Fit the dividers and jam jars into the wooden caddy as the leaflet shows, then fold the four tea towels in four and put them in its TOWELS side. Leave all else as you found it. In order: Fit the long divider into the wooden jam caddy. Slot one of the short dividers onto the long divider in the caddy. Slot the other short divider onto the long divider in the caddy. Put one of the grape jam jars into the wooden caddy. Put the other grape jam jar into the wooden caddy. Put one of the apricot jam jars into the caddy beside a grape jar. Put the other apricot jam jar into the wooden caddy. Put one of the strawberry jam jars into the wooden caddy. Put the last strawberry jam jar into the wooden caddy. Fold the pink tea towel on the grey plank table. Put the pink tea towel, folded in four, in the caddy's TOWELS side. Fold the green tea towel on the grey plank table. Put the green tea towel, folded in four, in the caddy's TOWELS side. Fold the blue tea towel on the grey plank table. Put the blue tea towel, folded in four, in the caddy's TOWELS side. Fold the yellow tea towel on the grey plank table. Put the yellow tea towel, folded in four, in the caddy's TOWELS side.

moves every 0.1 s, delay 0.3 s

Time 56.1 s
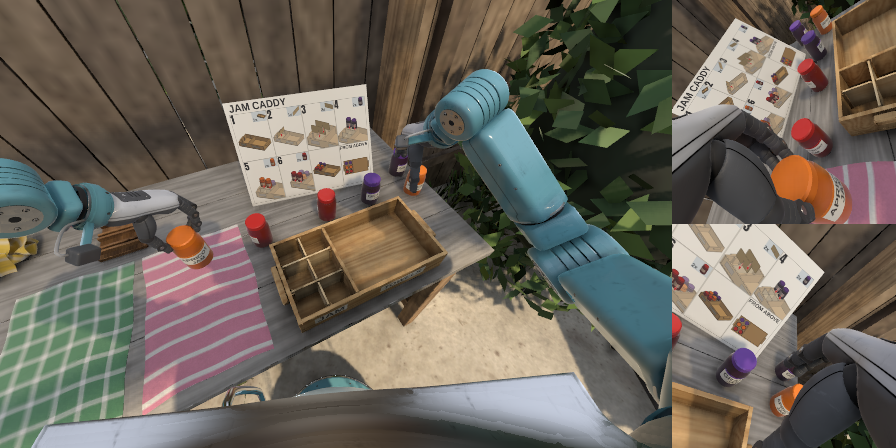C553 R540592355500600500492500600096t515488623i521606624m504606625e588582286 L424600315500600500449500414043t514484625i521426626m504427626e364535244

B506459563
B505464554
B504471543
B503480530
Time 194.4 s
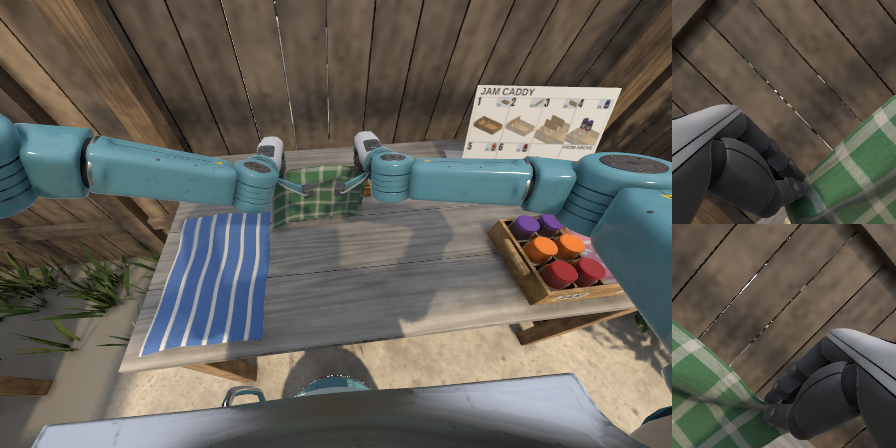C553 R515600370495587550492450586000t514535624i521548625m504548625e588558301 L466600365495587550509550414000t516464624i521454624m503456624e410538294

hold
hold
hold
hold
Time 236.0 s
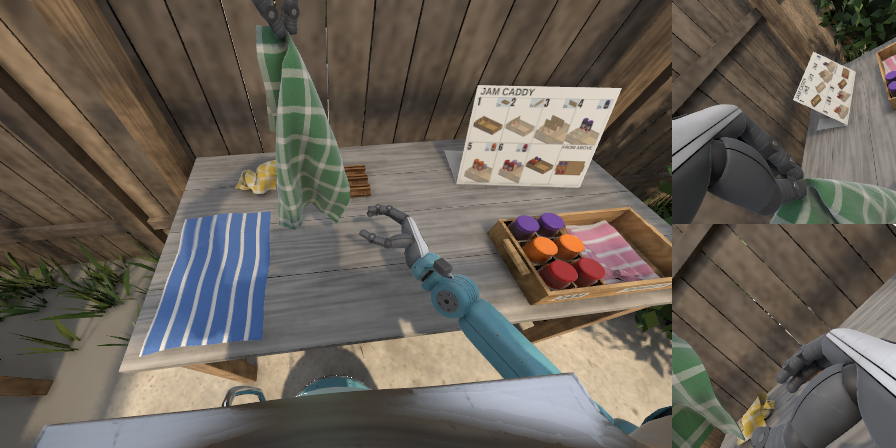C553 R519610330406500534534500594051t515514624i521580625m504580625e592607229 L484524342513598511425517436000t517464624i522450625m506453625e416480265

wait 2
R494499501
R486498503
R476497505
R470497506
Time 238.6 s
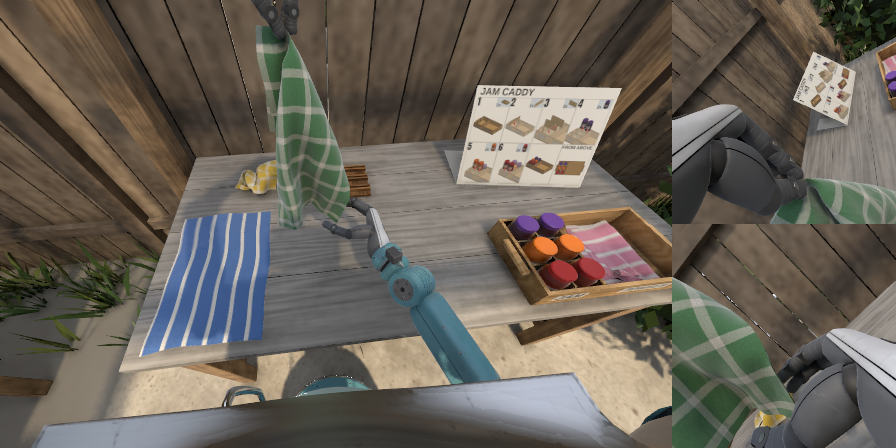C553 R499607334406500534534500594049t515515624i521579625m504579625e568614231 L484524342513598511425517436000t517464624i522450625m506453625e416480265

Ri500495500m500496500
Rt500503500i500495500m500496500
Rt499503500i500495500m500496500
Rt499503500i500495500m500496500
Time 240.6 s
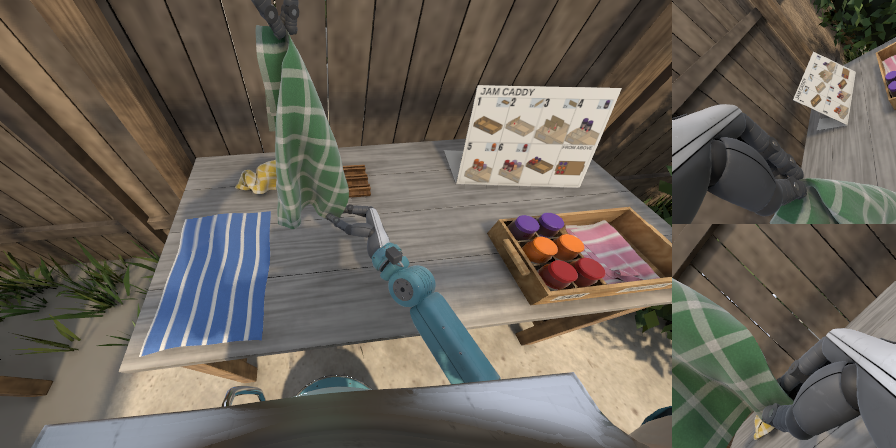C553 R499607334406500534534500594000t515536624i521551626m504552625e568614231 L484524342513598511425517436000t517464624i522450625m506453625e416480265

Rt501514495i498489496m500495497
Rt503527488i497481491m501490495
Rt504536481i496474486m501487492
Ri497475487
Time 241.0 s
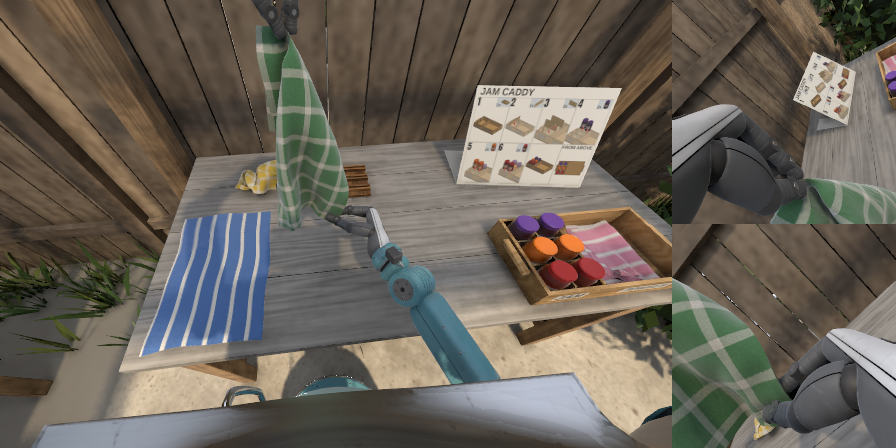C553 R499607334406500534534500594000t515537626i522551626m504549626e568614231 L484524342513598511425517436000t517464624i522450625m506453625e416480265

hold
Rm500488493
hold
hold
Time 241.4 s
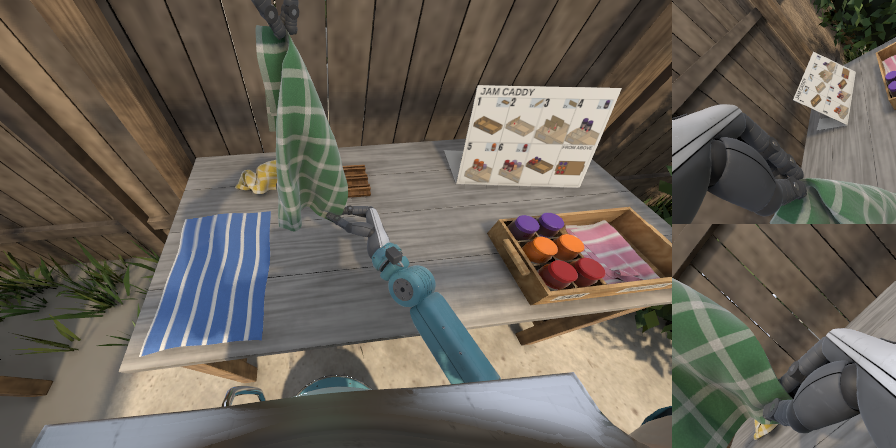C553 R499607334406500534534500594000t516539625i522549625m505547625e568614231 L484524342513598511425517436000t517464624i522450625m506453625e416480265

hold
hold
hold
hold
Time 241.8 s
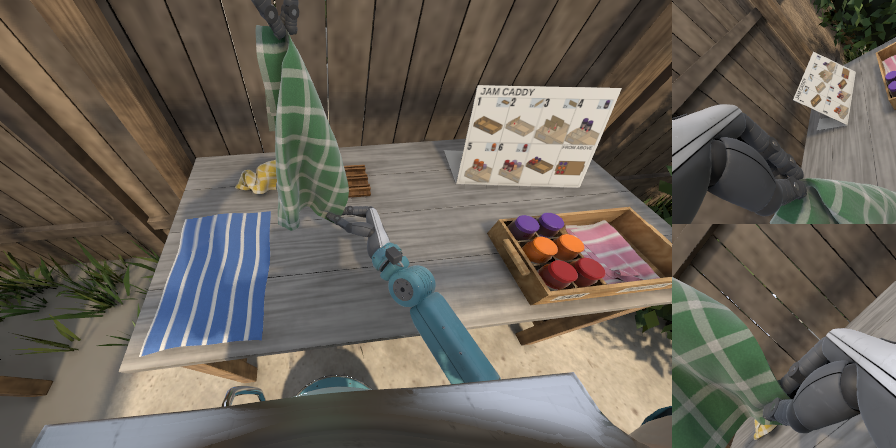C553 R499607334406500534534500594000t516539625i521548625m504546625e568614231 L484524342513598511425517436000t517464624i522450625m506453625e416480265

hold
hold
hold
hold
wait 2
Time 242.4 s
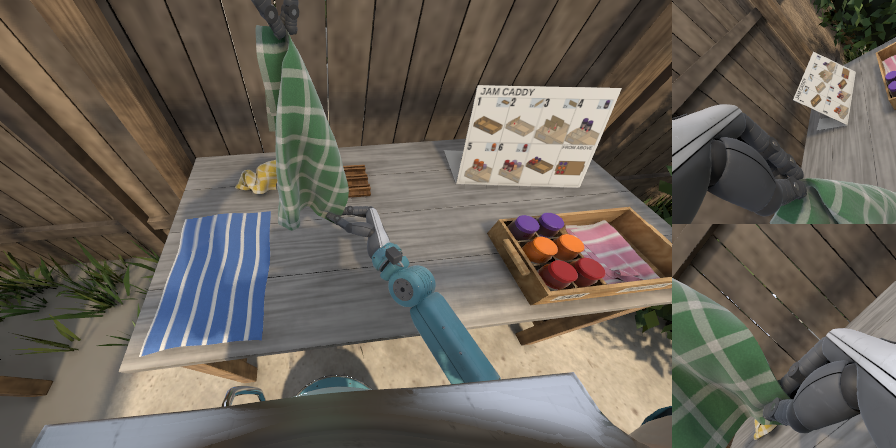C553 R499607334406500534534500594000t516539625i521548625m504546625e568614231 L484524342513598511425517436000t517464624i522450625m506453625e416480265

hold
hold
R502496501500498498500 L497502500
R505491502500495497500 L493503500
R508485504500492495500e529496521 L489506499
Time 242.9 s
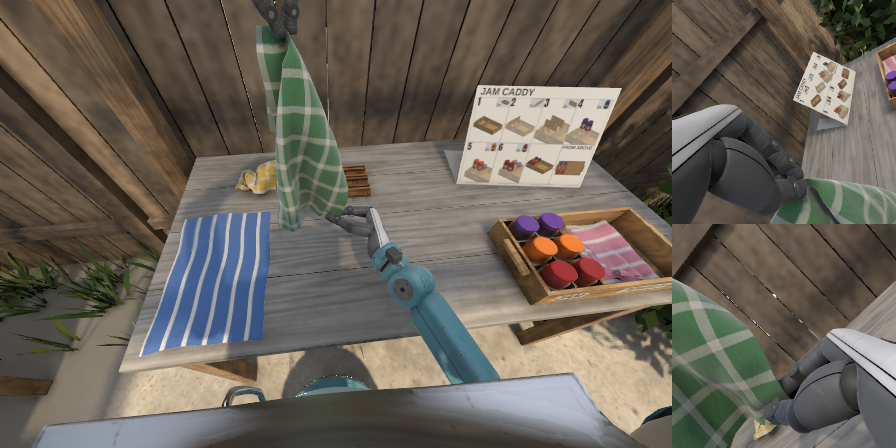C553 R499607334406500534534500594000t516539625i521548625m504546625e568614231 L484524342513598511425517436000t517464624i522450625m506453625e416480265

R510480505500490493500 L485508499
R513476506500487490500 L482509498
R514472506499485489500 L479510498
R514471507499485489500 L478511498
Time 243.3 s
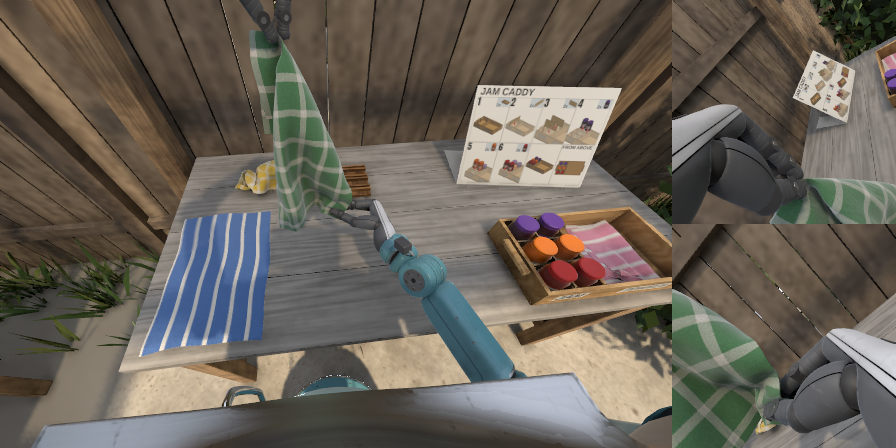C553 R501602335404505526526498597000t516539625i521549625m504546625e574613235 L481525342513598511425518436000t517464624i522450625m506453625e414480265

R514471507500485489500 L478511498
R514471507500485489500 L478511498
R514471507499485489500 L479511498
R514471507499485489500 L481512498
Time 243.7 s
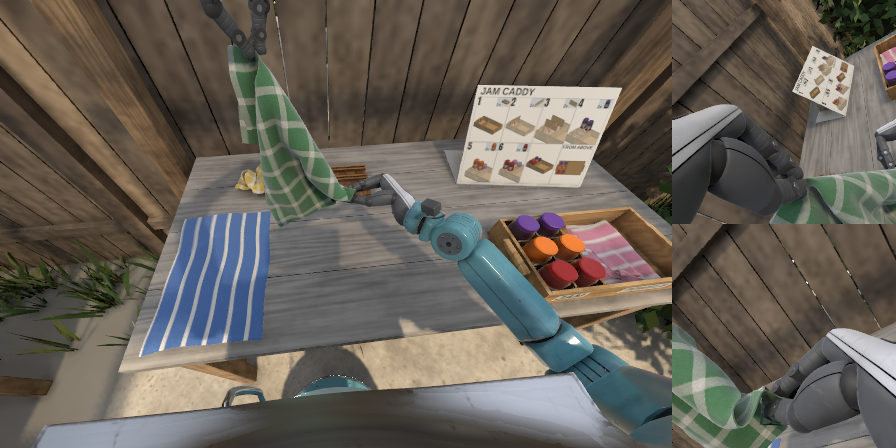C553 R506592337402520506505497600000t516540625i521549625m504546625e593605251 L472529341514598511425518436000t517464624i522450625m506453625e408482263

R513470506500485489500 L483515498
R513465505500489489500 L486517498
R512461505501494488500 L489519499
R512456505501500487500 L491521499
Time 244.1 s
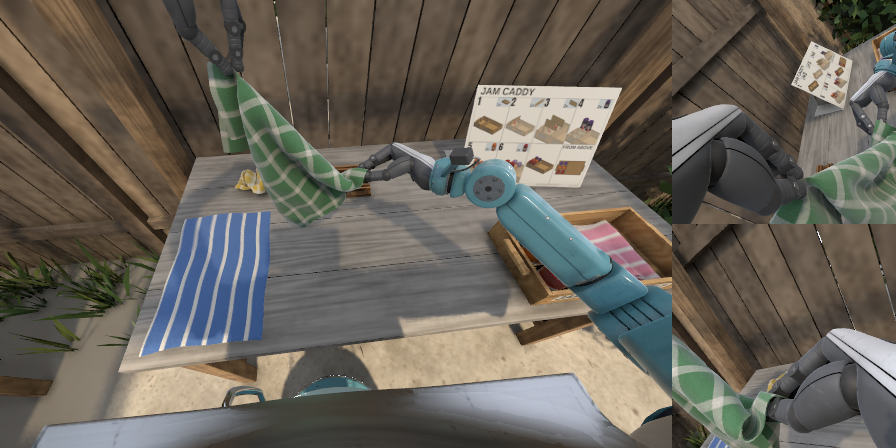C553 R513580339408536485484498599000t516540624i522549625m504546625e606588268 L464534340514598511425518436000t517464624i522450625m506453625e401485261

R512453505502503487500 L492523499
R512451504502505488500 L492523499
R511451504503505488500 L493523499
R511451504503505487500 L493523500
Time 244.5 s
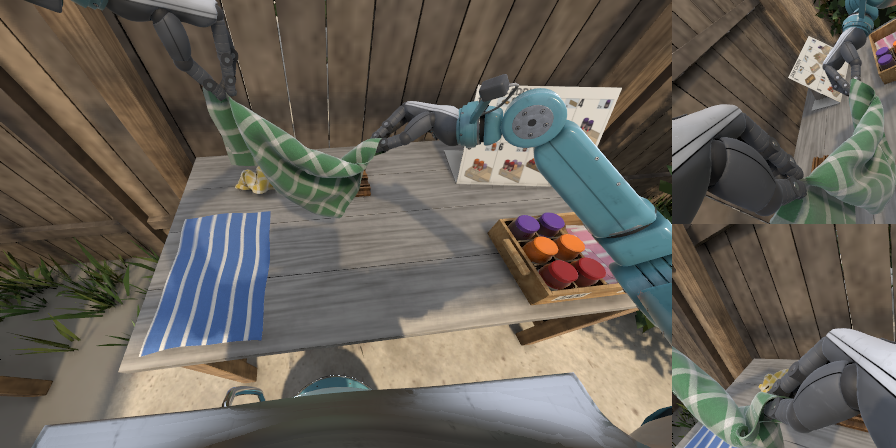C553 R518564340417552480477501597000t516541624i522550626m504546625e609575278 L459543340513598511425517436000t517464624i522450625m506453625e397488261

R511452505502505487500 L493523499
R509458504502505488500 L494521499
R507464503502504490500 L495517499
R506474502502503493500 L496512500
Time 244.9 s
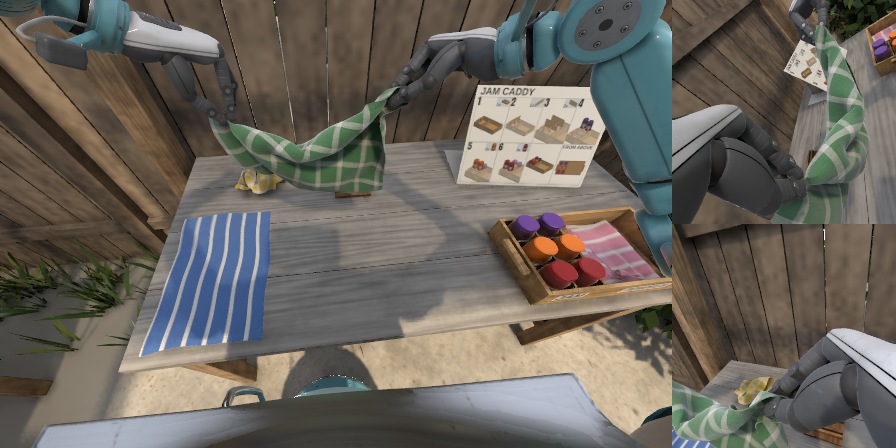C553 R523544342427567488485501599000t516541624i522550626m504546625e608561287 L456552340514598511425518436000t517464624i522450625m506453625e394492262

R504482502501502496500 L498508500
R502491501 L499504500
R501497500500500499500
L500500500
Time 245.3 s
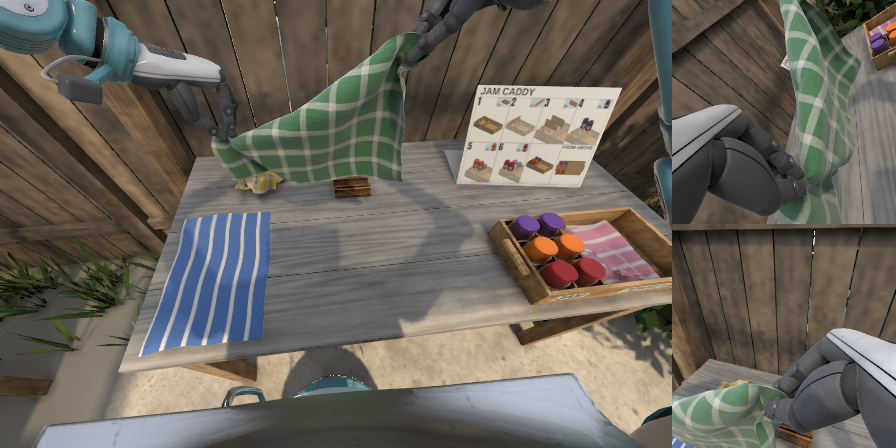C553 R527531344435576494490500600000t516541624i522550626m504546625e605548294 L454559340514598511425518436000t517464624i522450625m506453625e392495263

R500500500
hold
hold
hold
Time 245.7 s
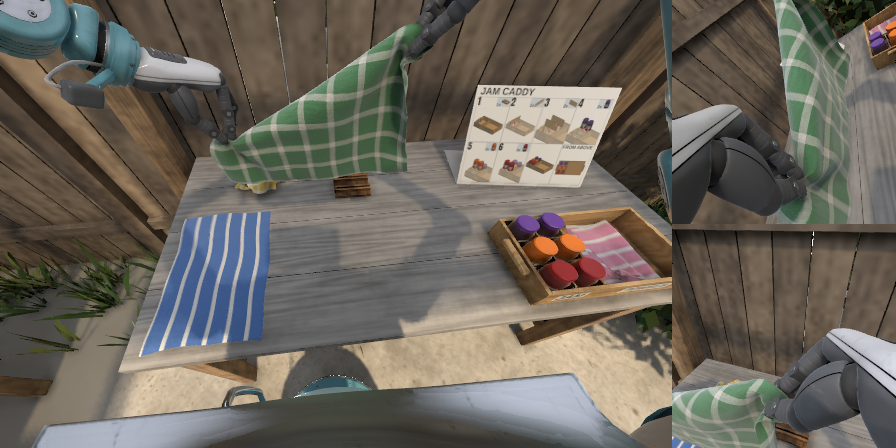C553 R527530344436577494490500600000t516541624i522550626m504546625e604545294 L454560339513598511425517436000t517464624i522450625m506453625e392495263

hold
hold
hold
hold
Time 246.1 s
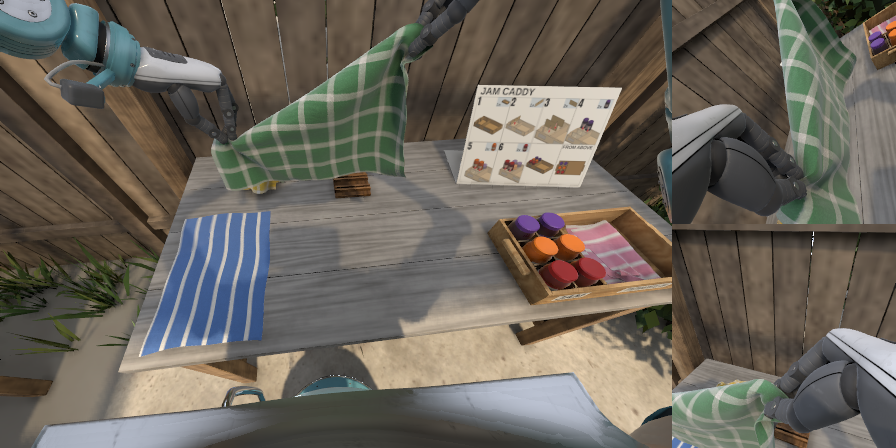C553 R527530344436577494490500600000t516541624i522550626m504546625e604545294 L454560339513598511425517436000t517464624i522450625m506453625e392495263

L499500500t503467485m499511494
L498499500t501479492i498510495m499501498
L496498500t499504499i500489500m499481502
L494497499t498521501i500476501m498471501
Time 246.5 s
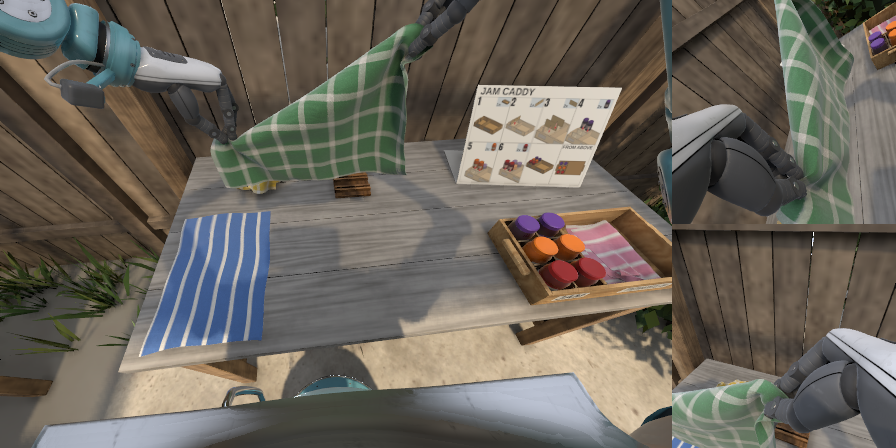C553 R527530344436577494490500600000t516541624i522550626m504546625e604546294 L454560339513598511425517436000t517464624i522450625m506453625e392495263

L493496499t498525501i500471500m499474501
L493496499t499520501m499485499
L493497500i500490499m500492499
L494498500t500502499
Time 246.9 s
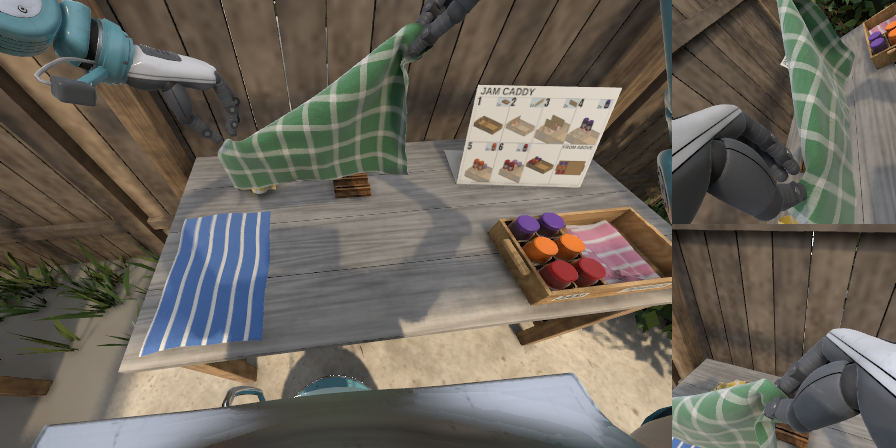C553 R527530344436577494490500600000t516541624i522550626m504546625e604546294 L452559339513598511425517436023t515473624i521436626m504433626e391495262

L496498500
L497498500
hold
hold
